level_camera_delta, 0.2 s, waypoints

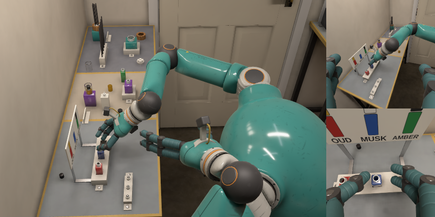R -205 841 798, -70 71 0, -2 -2 100, 34, tips 0 -26 145, 12 25 147, -12 25 147. L 28 563 559, -45 33 83, 89 17 42, 126, tips 0 75 145, 12 -74 147, -12 -74 147. Base. Camera 937, 0 66 75, 100 0 0

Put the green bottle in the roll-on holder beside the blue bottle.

R510462640500500500501t500500500i500500500m500500500 L500500501500500500500 B500500500
